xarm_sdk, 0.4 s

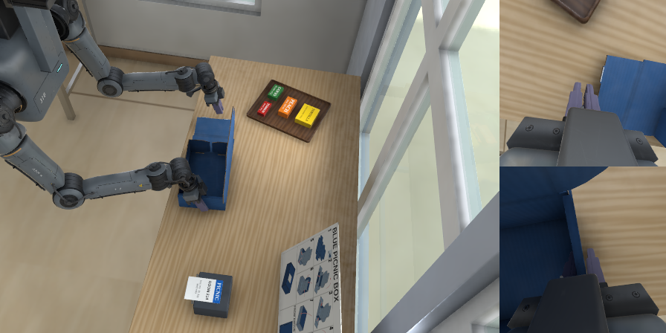R 594 -121 805, 38 -6 -92, 7 -99 10, 17. L 562 336 825, 28 2 -96, 7 -100 0, 8. Base. Camera 834 -971 2324, -5 57 -82, 99 16 4
right.set_servo_cartesian([594.3, -120.8, 804.6, 173.9, -22.2, 6.4])
right.set_gripper_position(156)
left.set_servo_cartesian([562.0, 336.4, 825.2, 179.9, -16.1, 3.9])
left.set_gripper_position(75)
base.move(0.0, 0.0, 0.0)

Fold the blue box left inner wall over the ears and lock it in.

right.set_servo_cartesian([592.1, -119.9, 798.5, 171.2, -23.1, 7.5])
right.set_gripper_position(0)
left.set_servo_cartesian([559.8, 319.6, 799.6, 179.9, -16.1, 4.4])
left.set_gripper_position(3)
base.move(0.1, 0.0, 0.0)
